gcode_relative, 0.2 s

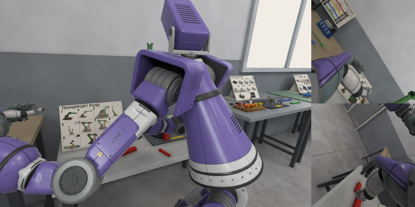R 389 159 134, 39 -2 -92, 17 98 5, 48, tips 15 15 125, 24 78 125, 6 78 125, -10 40 66. L 477 384 416, 3 -100 5, -100 -3 1, 50, tips 15 -14 124, 24 -79 125, 6 -80 125, -10 -40 66. Base. Camera -194 585 614, 55 -79 -29, -81 -58 4

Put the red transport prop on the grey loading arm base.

T1 G91 G1 X0.0 Y0.0 Z0.0 A0.0 B0.0 C0.0 S47.9
T2 G91 G1 X0.0 Y0.0 Z0.0 A0.0 B0.0 C0.0 S50.0
